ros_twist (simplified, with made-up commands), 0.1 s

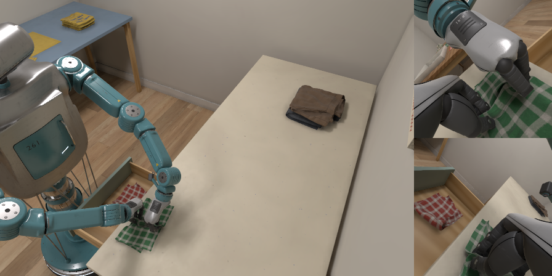R 490 28 798, 0 2 -100, -6 100 2, 1, tips 14 32 125, 21 47 125, 6 49 126. L 575 38 797, -1 -1 -100, -8 100 -1, 0, tips 16 -36 125, 22 -50 125, 4 -47 126. Base. Camera 1037 -358 1852, -36 61 -71, 86 51 0

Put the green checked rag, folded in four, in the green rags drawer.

right_twist: {linear: {x: -0.003, y: -0.001, z: 0.081}, angular: {x: 0.00, y: 0.00, z: 0.00}}
right_gripper: {position: 0.000}
right_thumb: {thumb_x: 0.000, thumb_y: 0.000, thumb_z: 0.000}
right_index: {index_x: 0.000, index_y: 0.000, index_z: 0.000}
right_middle: {middle_x: 0.000, middle_y: 0.000, middle_z: 0.000}
left_twist: {linear: {x: -0.005, y: -0.004, z: 0.080}, angular: {x: 0.00, y: 0.00, z: 0.00}}
left_gripper: {position: 0.000}
left_thumb: {thumb_x: 0.000, thumb_y: 0.000, thumb_z: 0.000}
left_index: {index_x: 0.000, index_y: 0.000, index_z: 0.000}
left_middle: {middle_x: 0.000, middle_y: 0.000, middle_z: 0.000}
cmd_vel: {linear: {x: 0.000, y: 0.000}, angular: {z: 0.00}}
